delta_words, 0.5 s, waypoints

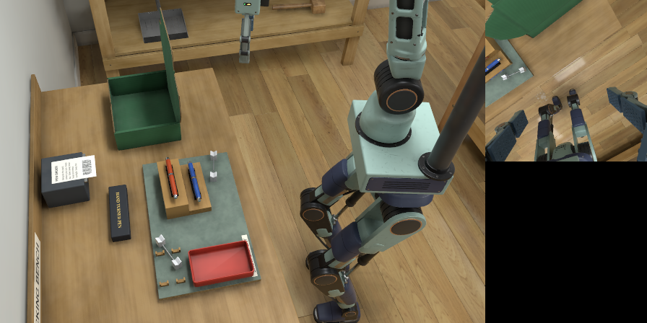R 37 810 1084, 0 100 0, 9 0 100, 131. Base. Camera 1118, 3 77 64, 100 -3 0

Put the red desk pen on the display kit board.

R left 75 down 8 near 112 cw 27 close 80 B500500500
